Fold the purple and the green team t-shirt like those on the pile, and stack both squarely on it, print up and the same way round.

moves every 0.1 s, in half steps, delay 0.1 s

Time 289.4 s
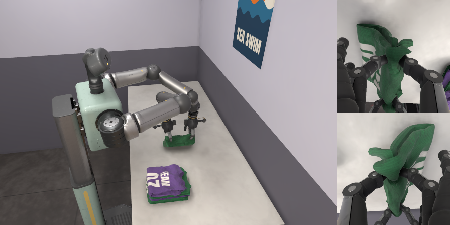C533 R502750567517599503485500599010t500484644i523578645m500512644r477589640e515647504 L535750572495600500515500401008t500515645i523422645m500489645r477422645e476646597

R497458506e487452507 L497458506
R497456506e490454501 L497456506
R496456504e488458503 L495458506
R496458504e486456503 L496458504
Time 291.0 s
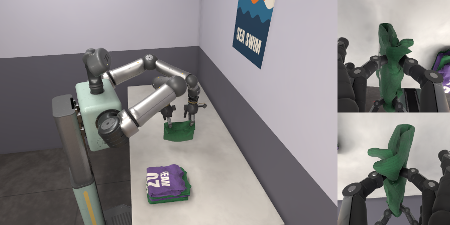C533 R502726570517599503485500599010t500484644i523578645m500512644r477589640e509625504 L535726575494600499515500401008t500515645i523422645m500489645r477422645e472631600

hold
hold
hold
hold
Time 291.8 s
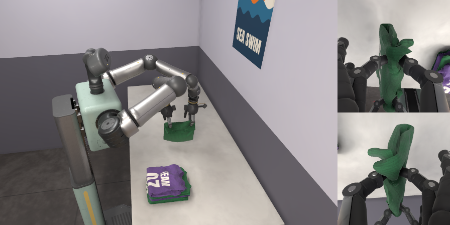C533 R502726570517599503485500599010t500484644i523578645m500512644r477589640e509625504 L535726575494600499515500401008t500515645i523422645m500489645r477422645e472632600

hold
hold
hold
hold
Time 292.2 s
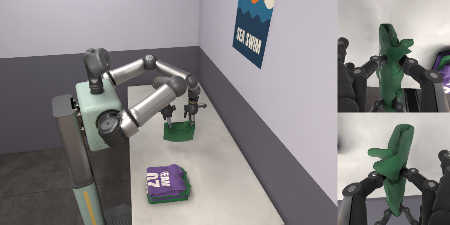C533 R502726570517599503485500599010t500484644i523578645m500512644r477589640e509625504 L535726575494600500515500401008t500515645i523422645m500489645r477422645e472632600

R499496494500498500500 L496496498500498500500
R497496490500496500500 L496496496500496500500
R497494488500492500500 L494494495500494500500
R497492486500490500500 L494492495500492500500e500496496
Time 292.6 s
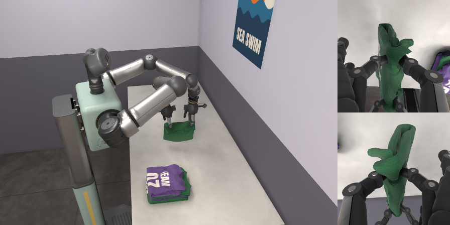C533 R502726569517599503483500599010t500484644i523578645m500512644r477589640e509624503 L535726575494600499517500401008t500515645i523422645m500489645r477422645e472632600

R498490482500490500500 L494488495500488500500e499488494
R496488480500488500500 L493488493500486500500e499488494
R496488478500484500500 L491488493500486500500
R497486474500484500500 L491486493500484500500
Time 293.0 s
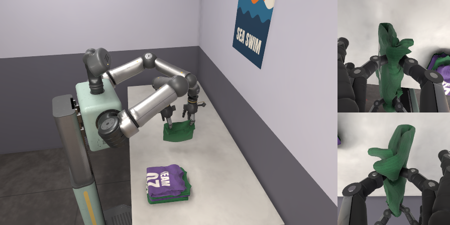C533 R502724565516599504474500597010t500484644i523578645m500512644r477589640e510622499 L534724574494600499526500403008t500515645i523422645m500489645r477422645e471629600

R497484472500482500500 L489484493500480500500
R497484470500480500500 L487484493500478500500e496490502
R497484466500478500500 L487482491500478500500e494484499
R497482464500476500500t500507498 L487480489500476500500e494486501
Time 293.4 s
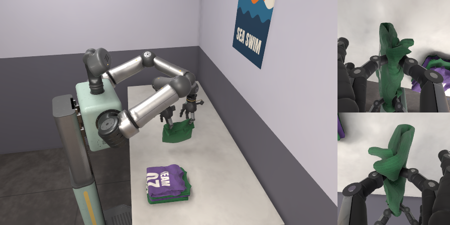C533 R501721559515599507460500592010t500484644i523578645m500511644r477589640e513620492 L532721573495600498540500408008t500515644i523422645m500489645r477422645e470627601

R499480464500474500500 L485482489500476500500
R499482464500476500500 L483482490500476500500
R501482464500476500500t500507498m500490497 L483480490500476500500t500491496e492486503
R501480466500476500500 L483480488500476500500e492482499
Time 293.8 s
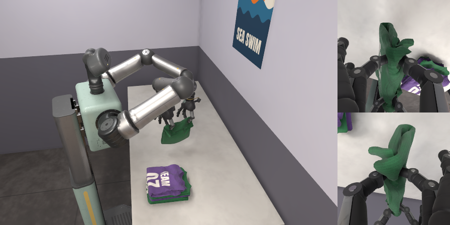C533 R501718551514599510444500583009t500485644i523578645m500512644r477589640e515616483 L529717571495600497556500417007t500514644i523422645m500489645r477422645e468625603

R501480466500476500500 L483480488500476500500e492486501
R501480466500476500500t500508498m500489496 L481482488500476500500t500491497m500512495
R501482466500476500500t500508497e502486456 L481482488500476502500
R501482468500476500500 L481482488500474502500e494488501
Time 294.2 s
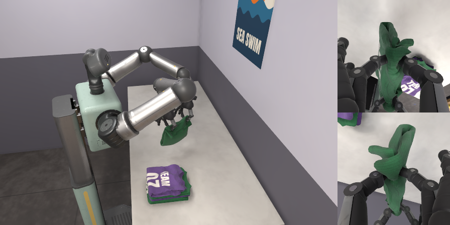C533 R502714544512599512430499571008t500485644i523578645m500511645r477589640e516613473 L526714568496600497570500429007t500514644i523422645m500489645r477422645e465621605

R503484468500476500500t500508497m500488495 L481484488500476500500e490482501
R503484470500474500500 L479484486500476500500e490486503
R505484470500476500500 L479484486500476500500
R505486470498476500500 L479486486500476500500
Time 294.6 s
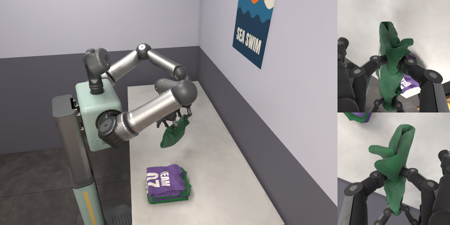C533 R503710538509598515417499556008t500486644i523578645m500511645r477589640e516611463 L522710566496600496582501443007t500514644i523422645m500489645r477422645e463618606

R505488470498476500500 L479486486500476500500e494492503
R505488472500476500500 L477488486500474500500e490482499
R505490472500476500500 L477490484500476500500e492488501
R505492472500476498500 L478492482500476500500e496498504
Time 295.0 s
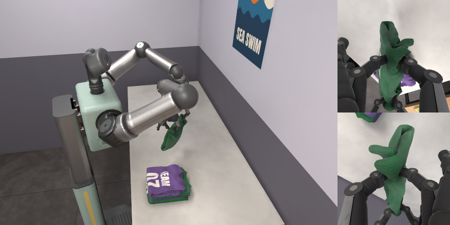C533 R505708531506599516409499541008t500486644i523578645m500511645r477589640e516611453 L518708563498600495591500460007t500514644i523422645m500489645r477422645e461615607

R507494473500474498500 L478494482500476500500
R506496475500474500500 L477496484498474500500
R506496476500476500500 L477498484498476502500
R504498476500476500500 L476498482500476502500
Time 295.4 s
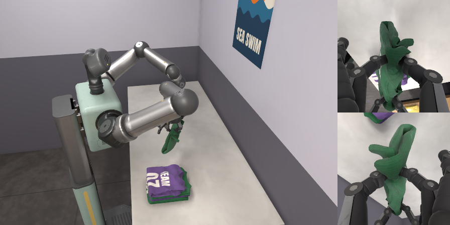C533 R506707526503599517403499522008t500486644i523578645m500511645r477589640e515612445 L513707559499600495597500478007t500514644i523422645m500489645r477422645e459615609

R504498476500476500500 L476498480500476500500
R506498476500476500500 L476498478500476500500
R506498478498476500500e496500478 L476498480500476500500
R506498478498476500500e494500479 L478498478500474500500e501490494
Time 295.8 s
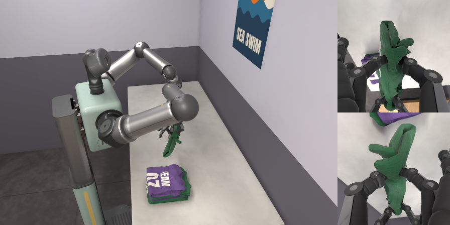C533 R508707520500598517400499504008t500486644i523578645m500511645r477589640e515613438 L509707554499600495600501495007t500514644i523422645m500489645r477422645e459616610

R506498480500476498500e496504478 L476500480500474500500e497482488
R506498480500476498500e496506478 L476500478500476500500e499488490
R504498480500476500500e498506482 L478498478500478500500
R506498484500478500500e497504486 L480498478500478500500
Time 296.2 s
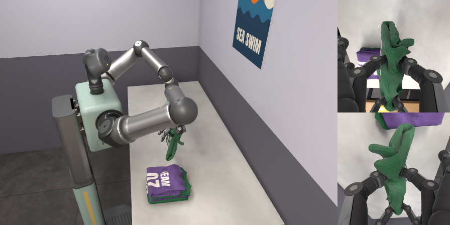C533 R510707516497599517401500486007t500486644i523578645m500511645r477589640e514614433 L504707549501600495599500514007t500514644i523422645m500489645r477422645e459614609

R505498486500480500500 L480498480500480502500
R503498488500482500500 L482500482498482502500
R501498490500484500500 L483498484498484500500
R501498492500486500500 L485498489500486500500
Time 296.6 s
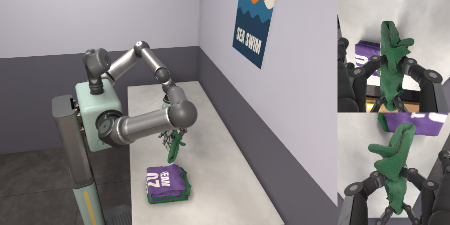C533 R511707513494598517404499472007t500486644i523578645m500511645r477589640e513615429 L501707545501600494596501528007t500514644i523422645m500489645r477422645e460614608

R501498492498488500500 L487498489500490500500
R501498494498492500500 L491498489500490500500
R500500496500494498500 L493498493500492500500
R498500498500494498500 L492500495500496500500
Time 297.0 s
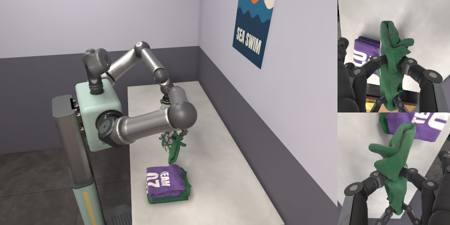C533 R512707511493599516407499464007t500486644i523578645m500511645r477589640e512615428 L499707542501600495593501536007t500514644i523422645m500489645r477422645e460615607

R496498500500496500500 L494500497500498500500
hold
L496498502
R498498500
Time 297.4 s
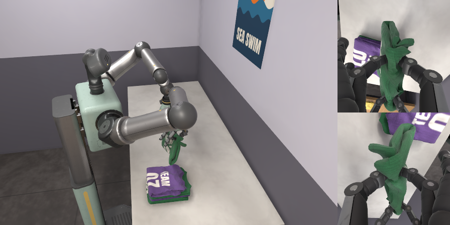C533 R512707511493599516408500462007t500486644i523578645m500511645r477589640e512615428 L499707542501600495593501538007t500514644i523422645m500489645r477422645e461615607

hold
hold
R496498502
R496498504 L496498504
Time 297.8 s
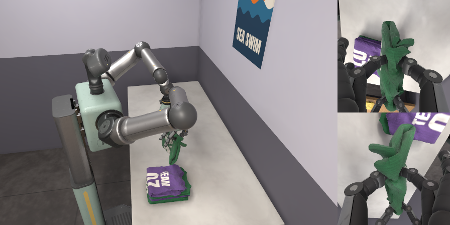C533 R512707511493599516407499462007t500486644i523578645m500511645r477589640e512615428 L499707542501600495593501537007t500514644i523422645m500489645r477422645e461615607

hold
hold
hold
L498498500
